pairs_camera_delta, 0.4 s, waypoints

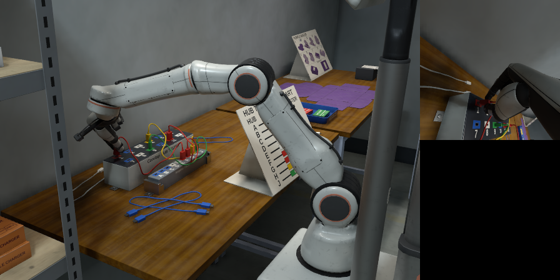R -311 21 1515, 28 66 69, -62 -42 66, 0, tips 15 47 176, 24 73 176, 9 64 89, -15 61 79, -31 60 72. Base. Camera 1560, 1 -93 -36

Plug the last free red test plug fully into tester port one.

position x=+0 y=+3 z=+2 rotation rx=+5.1 ry=+1.0 rz=-2.6 thumb thumb_x=+4 thumb_y=+15 thumb_z=-4 index index_x=+2 index_y=-13 index_z=-5 middle middle_x=+0 middle_y=+0 middle_z=+0 ring ring_x=+0 ring_y=+0 ring_z=+0 little little_x=+1 little_y=+0 little_z=+0 | base forward=+0 left=+0 turn_left=+0.0
